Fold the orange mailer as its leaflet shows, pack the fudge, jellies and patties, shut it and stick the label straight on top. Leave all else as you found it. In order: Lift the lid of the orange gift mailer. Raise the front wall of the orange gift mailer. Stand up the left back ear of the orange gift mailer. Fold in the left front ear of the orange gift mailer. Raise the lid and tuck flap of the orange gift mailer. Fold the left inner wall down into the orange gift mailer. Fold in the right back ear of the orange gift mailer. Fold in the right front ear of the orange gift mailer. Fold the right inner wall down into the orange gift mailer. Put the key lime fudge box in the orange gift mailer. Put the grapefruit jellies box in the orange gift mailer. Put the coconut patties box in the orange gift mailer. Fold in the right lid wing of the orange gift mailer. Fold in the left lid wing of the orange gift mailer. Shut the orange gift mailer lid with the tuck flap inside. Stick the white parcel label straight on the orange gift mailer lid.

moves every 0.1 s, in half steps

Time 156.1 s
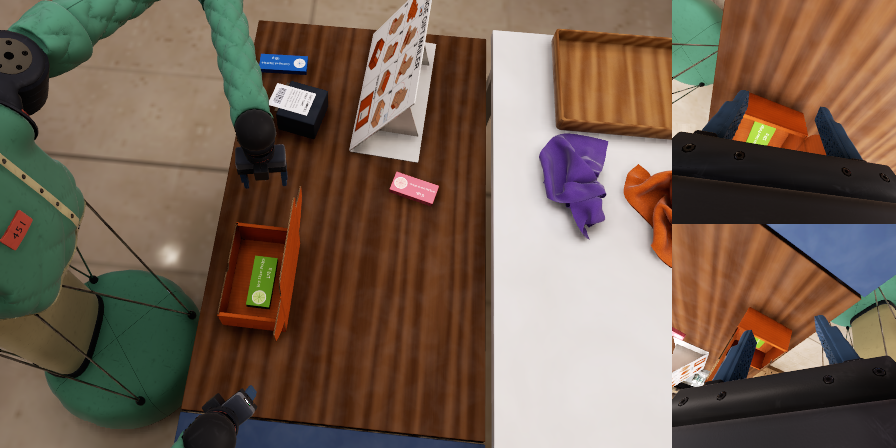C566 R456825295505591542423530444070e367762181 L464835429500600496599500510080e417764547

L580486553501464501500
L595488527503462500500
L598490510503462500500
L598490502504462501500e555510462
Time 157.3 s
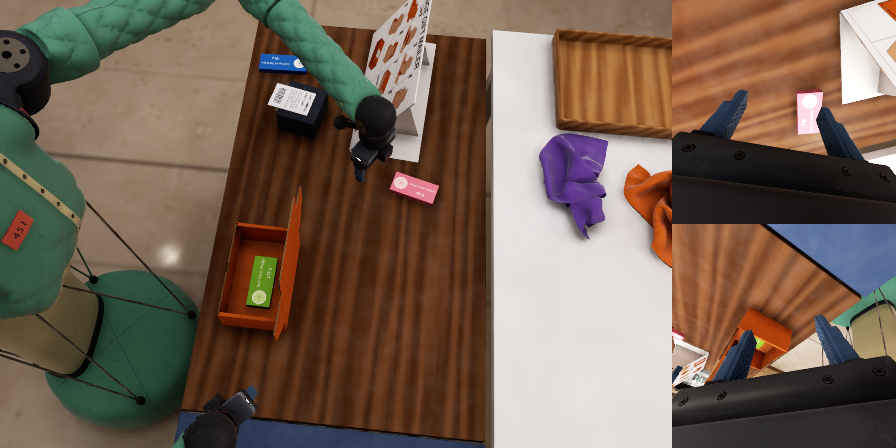C566 R456826295505591542423530444070e367762181 L529833438501600503559497581083e441767527

L607508503506468494500
L606520504506468494500
L598536507504472496500
L565566509504482496500
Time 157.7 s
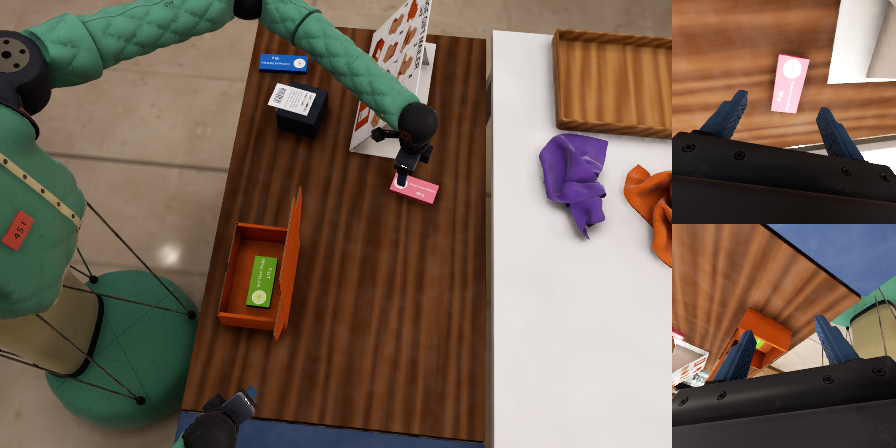C566 R456825295505591542423530444070e367762181 L552838439502600507539493592083e452770514

L530584510501492496500
L507562507
hold
hold
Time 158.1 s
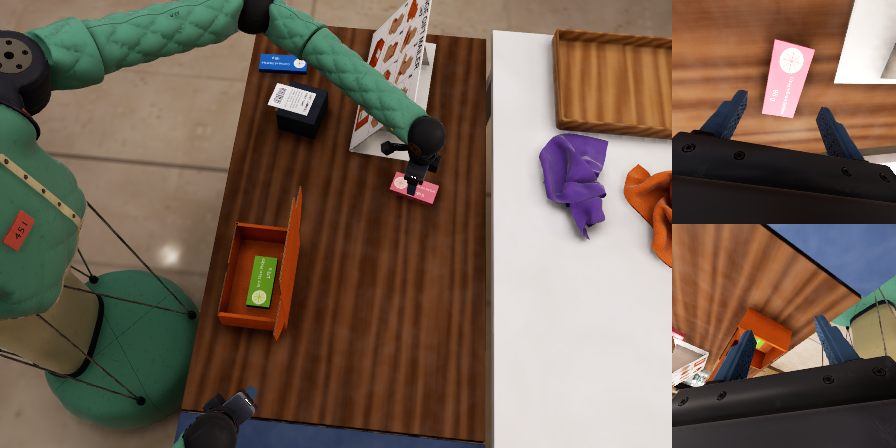C566 R456825295505591542423530444070e366761181 L556850440503600508536492593083e453775510

hold
L497530506500500500495e509512483
L499562510
L499570510
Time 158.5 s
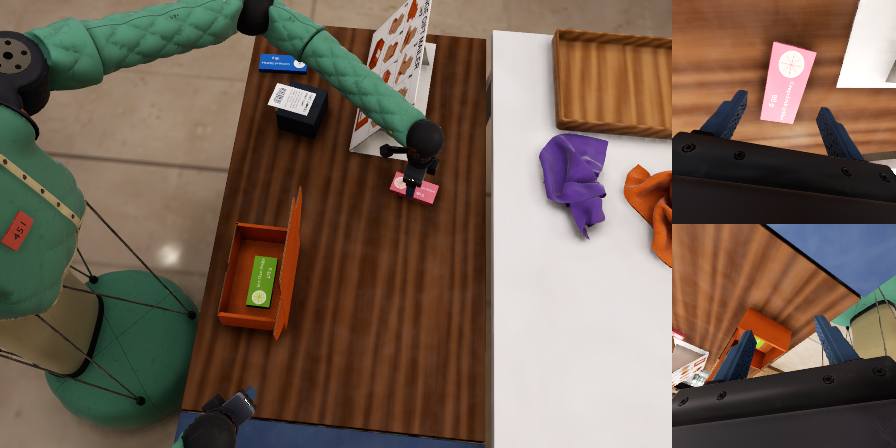C566 R456825295505591542423530444070e366762181 L556857441503600508536491593077e453777509

L499560507
L499552504
L499548504
L499528504
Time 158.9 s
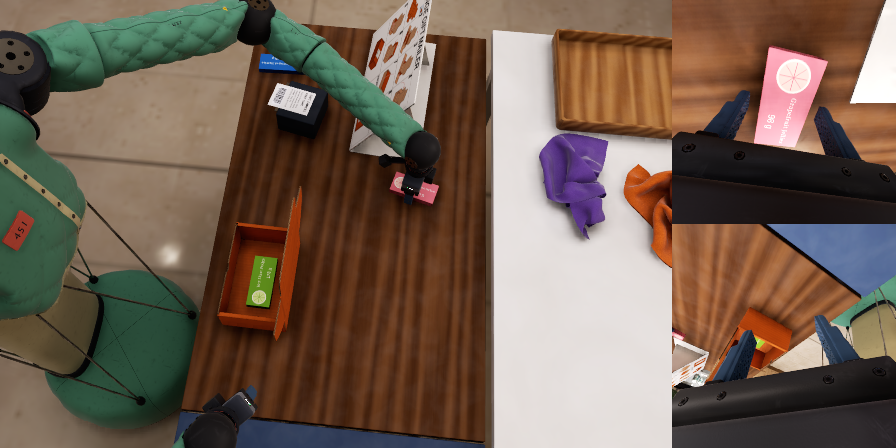C566 R456825295505591542423530444070e366762181 L556869442503600508536491593078e453782507

hold
hold
L499498501500500500496
L499498501
hold
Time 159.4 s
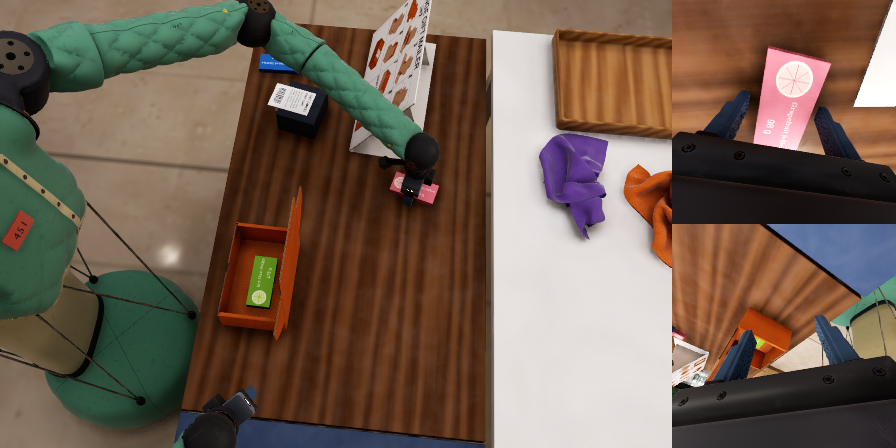C566 R456825295505591542423530444070e366762181 L556871442503600508536491593074e453783507

L499496501500500500496
hold
L499498501500500500496
L497498503
